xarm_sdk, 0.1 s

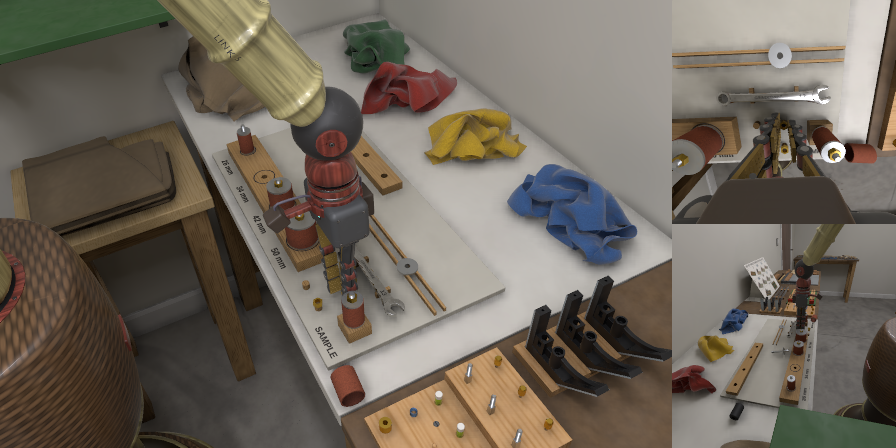R 523 -156 43, 1 -1 -100, -1 -100 1, 11. Base. Camera 310 -681 705, 27 67 -69, 90 -43 -7
arm.set_servo_cartesian([522.9, -155.5, 42.9, 179.6, -0.5, -0.3])
arm.set_gripper_position(73)
base.move(0.0, 0.0, 0.0)

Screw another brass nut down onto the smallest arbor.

arm.set_servo_cartesian([522.9, -155.6, 45.9, 179.6, -0.5, -0.3])
arm.set_gripper_position(53)
